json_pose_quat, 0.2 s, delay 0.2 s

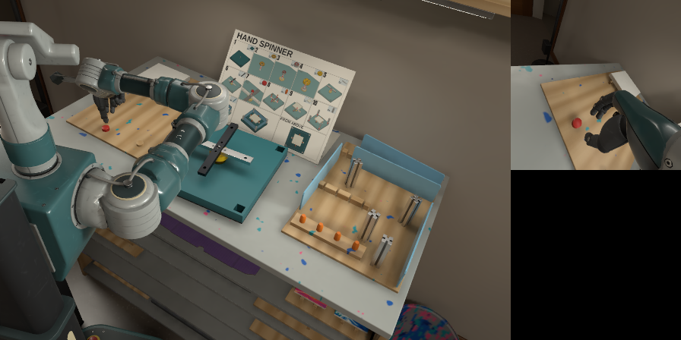R 534 142 927, -1 0 -100, 97 23 -1, 34, tips 15 22 125, 24 71 125, 7 71 126, -10 40 66, -21 39 59. Base. Camera -406 -443 1708, 72 9 -68, 20 -98 9
{"arm": {"position": [0.534, 0.142, 0.927], "rotation": [0.003, -0.621, -0.784, 0.001], "gripper": 0.034, "thumb": [0.015, 0.022, 0.125], "index": [0.024, 0.071, 0.125], "middle": [0.007, 0.071, 0.126], "ring": [-0.010, 0.040, 0.066], "little": [-0.021, 0.039, 0.059]}, "base": [0.000, 0.000, 0.000]}

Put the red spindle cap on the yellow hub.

{"arm": {"position": [0.538, 0.160, 0.901], "rotation": [0.000, -0.641, -0.768, -0.001], "middle": [0.007, 0.072, 0.126], "little": [-0.021, 0.040, 0.059]}}
